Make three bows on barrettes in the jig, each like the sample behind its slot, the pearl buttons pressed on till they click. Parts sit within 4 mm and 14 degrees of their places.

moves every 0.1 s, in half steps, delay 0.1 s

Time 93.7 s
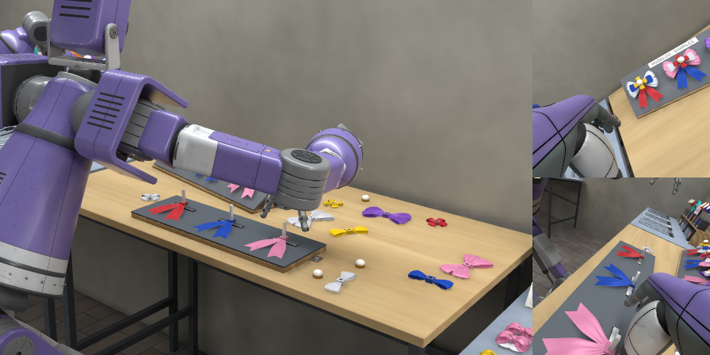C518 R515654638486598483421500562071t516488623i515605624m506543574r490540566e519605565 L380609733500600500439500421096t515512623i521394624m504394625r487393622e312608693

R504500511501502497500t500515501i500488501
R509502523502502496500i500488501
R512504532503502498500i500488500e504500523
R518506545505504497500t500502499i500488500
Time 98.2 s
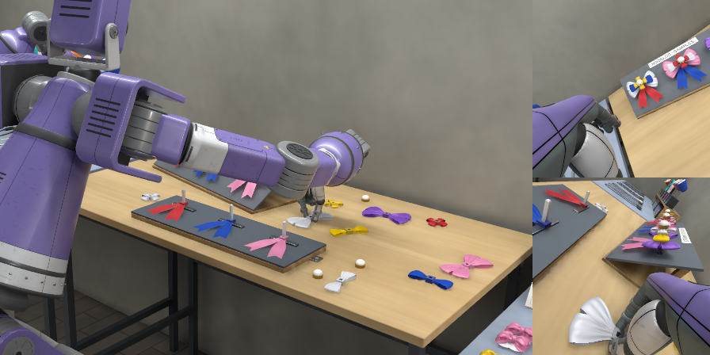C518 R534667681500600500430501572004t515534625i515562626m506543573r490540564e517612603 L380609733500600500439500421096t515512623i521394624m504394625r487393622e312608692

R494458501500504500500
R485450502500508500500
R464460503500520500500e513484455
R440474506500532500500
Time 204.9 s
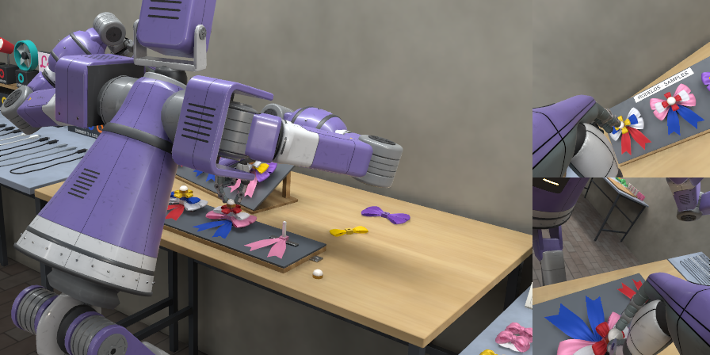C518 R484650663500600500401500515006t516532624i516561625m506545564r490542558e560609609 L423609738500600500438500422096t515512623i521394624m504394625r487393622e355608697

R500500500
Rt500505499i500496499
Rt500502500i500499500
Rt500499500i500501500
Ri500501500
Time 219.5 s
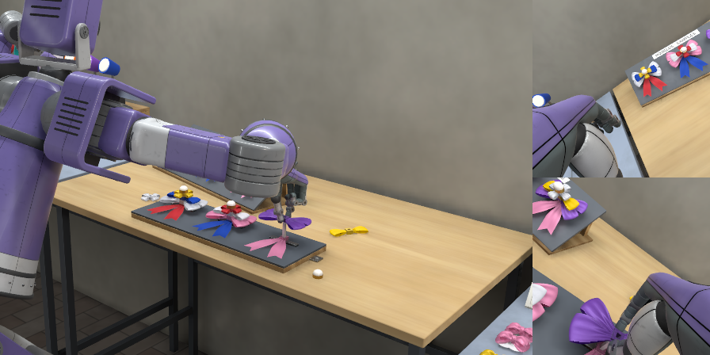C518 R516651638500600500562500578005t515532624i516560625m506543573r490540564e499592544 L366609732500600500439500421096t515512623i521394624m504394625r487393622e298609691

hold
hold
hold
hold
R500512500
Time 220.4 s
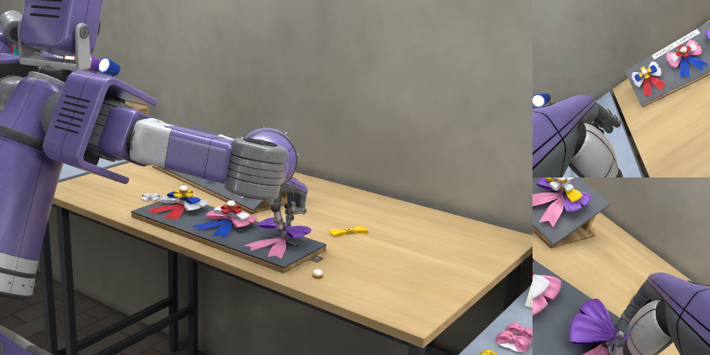C518 R516656638500600499562500578005t515532624i516559625m506543573r490540564e499593544 L366609732500600500439500421096t515512623i521394624m504394625r487393622e298609691

R500520500
R500512500t500501500
R500504500t500499500i500501500
Rt500498500i500502500
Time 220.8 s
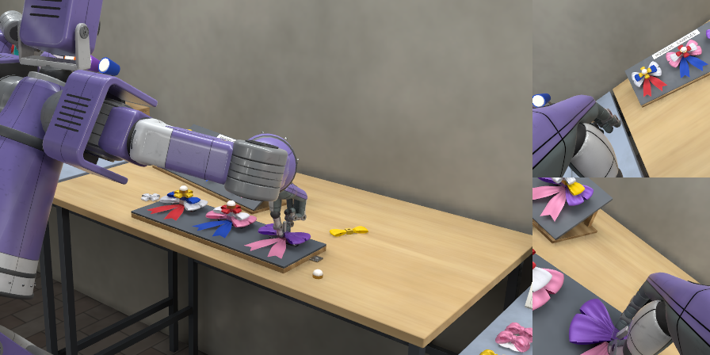C518 R516660638500600500562500578005t515532624i516559625m506543573r490540564e499594545 L366609732500600500439500421096t515512623i521394624m504394625r487393622e298609691

Rt500498500i500503500
Rt500497500i499503500
Rt500496500i499506500m500500501r500500501
hold
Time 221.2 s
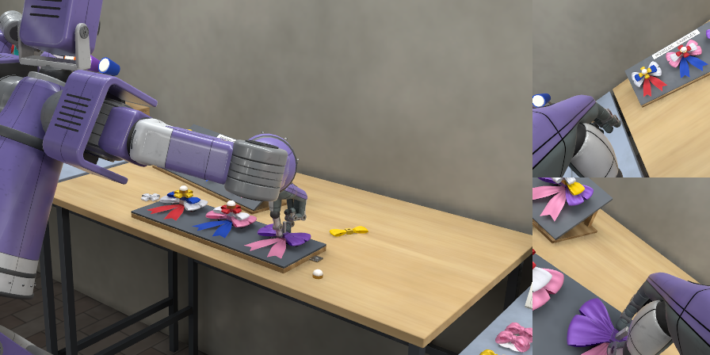C518 R516660638500600500562500578010t515528624i515563625m506543573r490540565e499594545 L366609732500600500439500421096t515512623i521394624m504394625r487393622e298609691

hold
Rr500500501
Ri500501500
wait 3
R500488500
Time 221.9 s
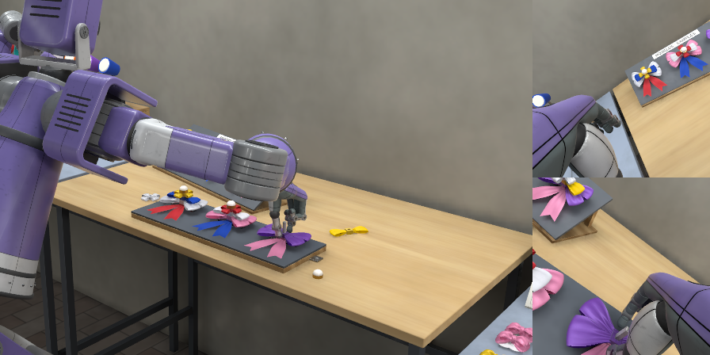C518 R516660638500600500562500578014t515526624i515566625m506544574r490540566e499594545 L366609732500600500439500421096t515512623i521394624m504394625r487393622e298609691

R500476500t500501500
R503460501t500505499i500497499
R505448504502498499500t500501500i500500501
R516454511499488498500t501506499i501496499r500500499
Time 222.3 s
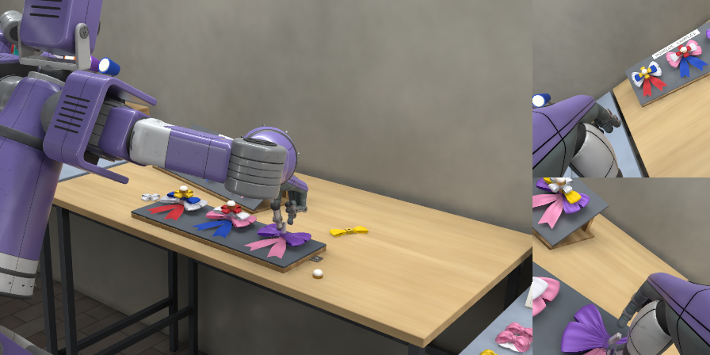C518 R516653638500600500562500578011t515529624i515565625m506544574r490540566e499593544 L366609732500600500439500421096t515512623i521394624m504394625r487393622e298609691

R532470523498476497500t501512497i501489497m500500497r500500497
R550492537496464493500t500498500i499501500m500500501r500500501
R569510549497452490500m500500501r500500501
R581524557496442489500
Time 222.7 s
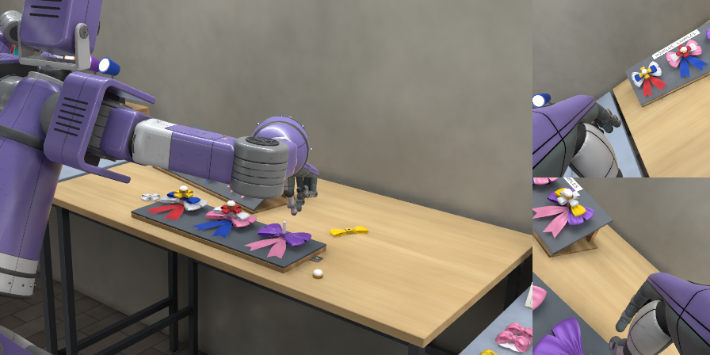C518 R524648644504600498545500589004t515533623i516561624m506543573r490540565e501594547 L366609732500600500439500421096t515512623i521394624m504394625r487393622e298609691

R587528560496438486500e527524580
R587530560498436485500
R589530559500436484500
R578528551502444487500
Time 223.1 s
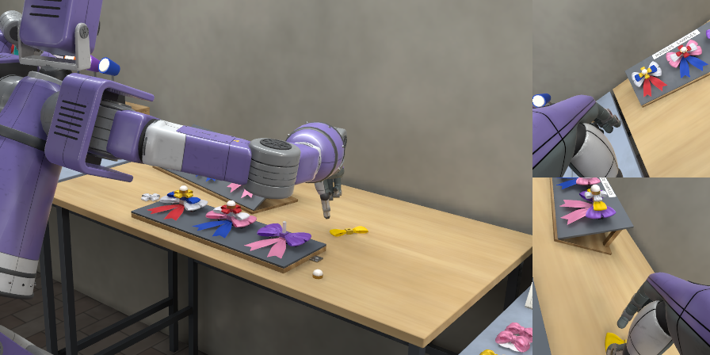C518 R546655658514599501495500600013t515527624i515566625m506544574r490540566e507601570 L366609732500600500439500421096t515512623i521394624m504394625r487393622e298609691

R565524542503454489500
R547518528501468490500
R528510516500480493500
R513504506
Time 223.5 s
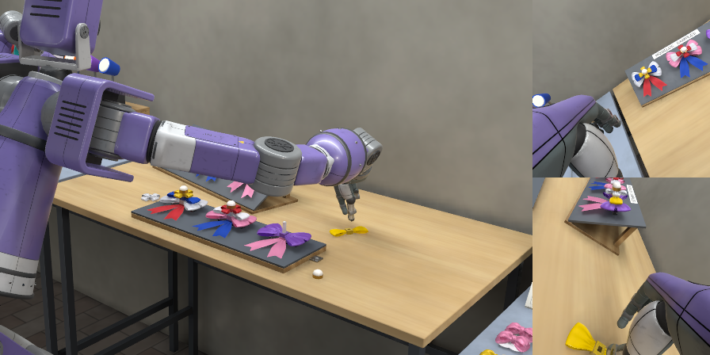C518 R555659665519598506471500596013t515527624i515566625m506544574r490540566e507605585 L366609732500600500439500421096t515512623i521394624m504394625r487393622e298609691

R505502501501498497500
hold
hold
hold
hold
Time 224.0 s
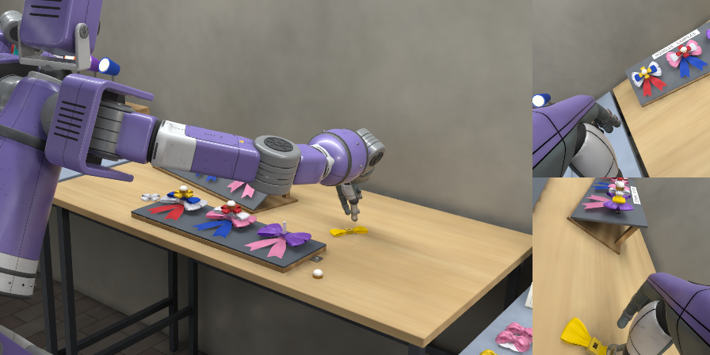C518 R557659666520598507469500595013t515527624i515566625m506544574r490540566e507605588 L366609732500600500439500421096t515512623i521394624m504394625r487393622e298609691

R499506494
R496514489500498500500
R495520484
R496524486
R497526490
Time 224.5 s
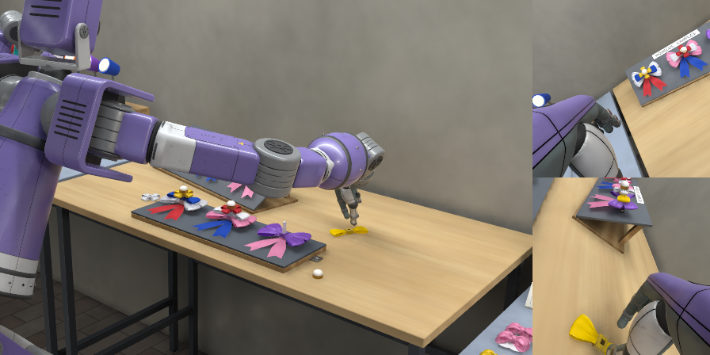C518 R556662664520598507468500595013t515527624i515566625m506544574r490540566e507607586 L366609732500600500439500421096t515512623i521394624m504394625r487393622e298609691

R497524495
R499518498
R500514500
hold
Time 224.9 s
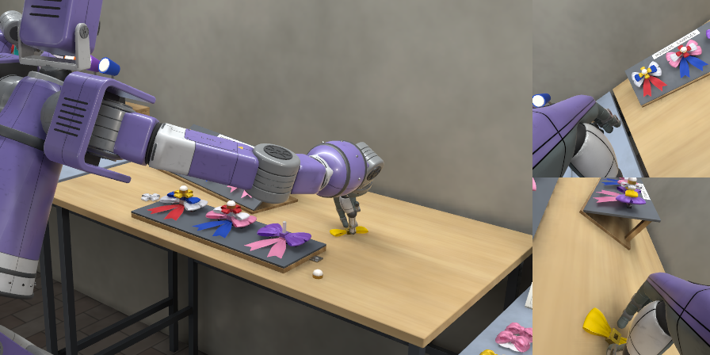C518 R555666662520598507468500595013t515527624i515566625m506544574r490540566e507609585 L366609732500600500439500421096t515512623i521394624m504394625r487393622e298609691

hold
Rt500502500i500498500
Rt500504500i500496500
Ri500495500
Rt500504500i501495500
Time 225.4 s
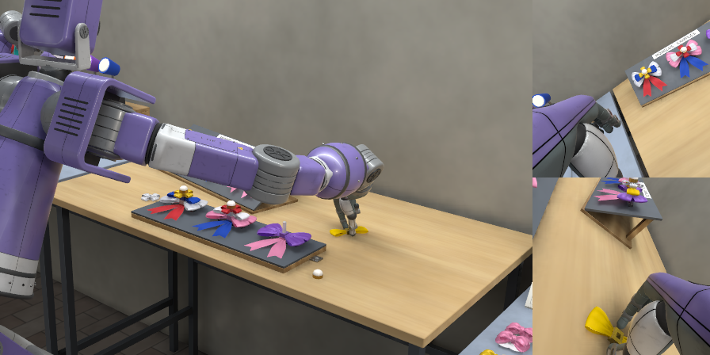C518 R555667662520598507468500595009t515529624i515564625m506543574r490540566e506609585 L366609732500600500439500421096t515512623i521394624m504394625r487393622e298609691

Ri501495500
Rt500503500i501495500
Rt500499500i500499499
Rm500500499r500500499
